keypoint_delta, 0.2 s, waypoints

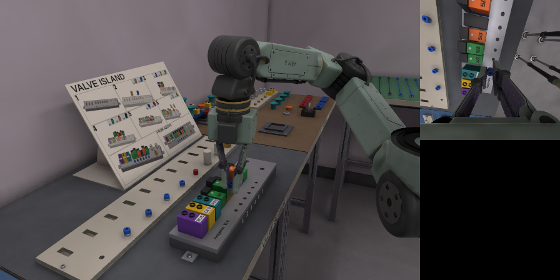R 38 317 555, -1 100 1, 96 1 -30, 11. Base. Camera 425, -1 38 93, 100 2 0

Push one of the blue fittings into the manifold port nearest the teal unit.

R508526504513500497492500503
